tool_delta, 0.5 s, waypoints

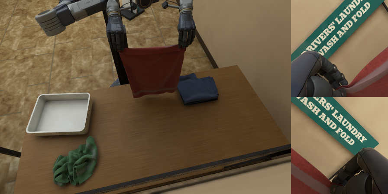R -127 536 597, 3 90 -43, 18 -42 -89, 0, tips 16 36 125, 18 52 126, 3 52 125, -13 47 121, -28 49 109. L 170 538 614, 3 91 -42, 10 42 90, 2, tips 11 -37 124, 22 -52 126, 4 -54 126, -13 -47 122, -28 -49 109. Base. Camera 1079, -1 86 50, 100 1 0

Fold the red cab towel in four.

R504502502500500500499t501526490i501485494m501494497r500501500l500500500 L496499503499500500498t506477491i499513494m500509495r500500500l500499500 B496495510
